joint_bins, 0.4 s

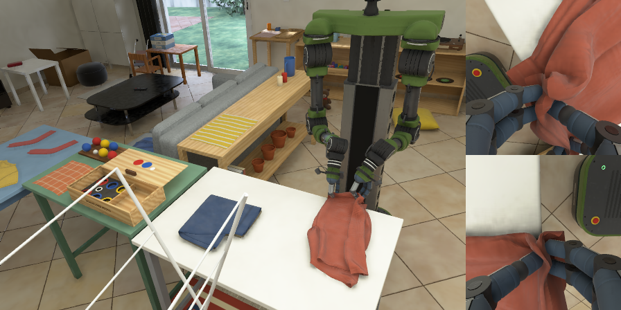R joints -36 -1 108 -19 -71 -147, 448 15 806, 0 5 -100, -100 -8 0, 1, tips 0 -8 142, 12 10 144, -12 10 144. L joints -7 -14 123 -159 63 -26, 451 128 834, 15 -10 -98, 84 -52 18, 0, tips 0 8 142, 12 -9 143, -12 -8 144. Torso joints 597. Base. Camera 1736 401 1852, -69 -50 -52, -54 84 -9

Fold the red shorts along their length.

125 124 132 126 127 131 0 128 128 128 128 128 128 128 128 128 128 128 128 128 128 128 0 128 128 128 128 128 128 128 128 128 128 128 128 128
